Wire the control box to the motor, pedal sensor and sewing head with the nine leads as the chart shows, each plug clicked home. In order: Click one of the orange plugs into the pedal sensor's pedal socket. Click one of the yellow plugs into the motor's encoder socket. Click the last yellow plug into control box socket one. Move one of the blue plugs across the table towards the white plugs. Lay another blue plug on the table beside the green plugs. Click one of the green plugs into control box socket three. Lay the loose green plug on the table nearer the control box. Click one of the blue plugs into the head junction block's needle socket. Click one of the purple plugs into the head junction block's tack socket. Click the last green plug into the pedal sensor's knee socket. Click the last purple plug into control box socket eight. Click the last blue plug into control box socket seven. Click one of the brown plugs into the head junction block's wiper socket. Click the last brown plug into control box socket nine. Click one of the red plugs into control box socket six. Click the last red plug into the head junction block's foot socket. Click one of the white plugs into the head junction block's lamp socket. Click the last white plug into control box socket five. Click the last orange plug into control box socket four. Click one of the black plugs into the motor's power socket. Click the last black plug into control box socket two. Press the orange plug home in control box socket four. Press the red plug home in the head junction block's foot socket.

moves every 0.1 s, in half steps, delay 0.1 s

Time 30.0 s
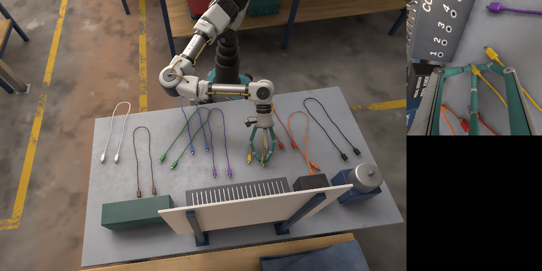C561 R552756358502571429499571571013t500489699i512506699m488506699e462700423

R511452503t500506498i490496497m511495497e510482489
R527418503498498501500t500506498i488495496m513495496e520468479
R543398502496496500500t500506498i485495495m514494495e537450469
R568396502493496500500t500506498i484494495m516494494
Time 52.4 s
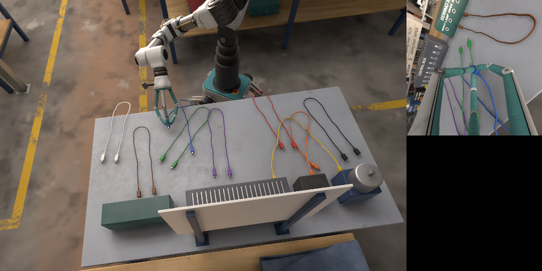C561 R449747402510559420493580559007t500494697i511505699m489505699e448735543

R497542502t500510497i472490488m528490487
R501518502500502500500
hold
hold
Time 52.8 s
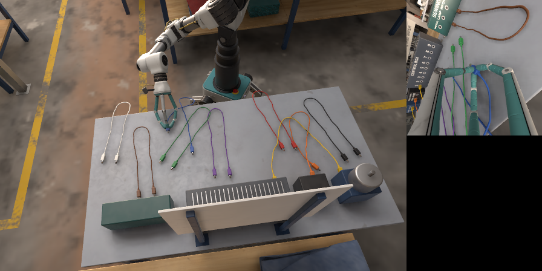C561 R448755402510559420493581558007t500494697i511505699m489505699e453739545

R503498501i472491488m529491487
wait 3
R503498501
hold
Rt500509497i472492488m529492487
hold
hold
R501498502t500504499i485496495m515496495
R502498503t500499500i500499500m500499500
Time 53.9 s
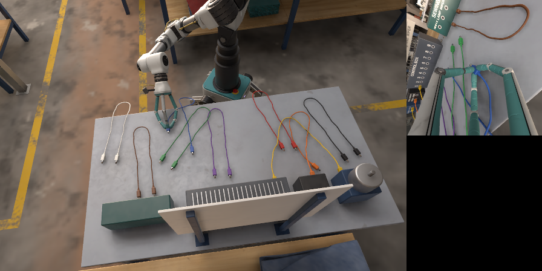C561 R448755402509559420493581558007t500494697i511506699m489506699e453739545

Ri501500500m499500500
R502496503t500498500i501501500m499501500
R500490504t500498500i501501500m499501500
R500482504t500497500i502501500m499501500
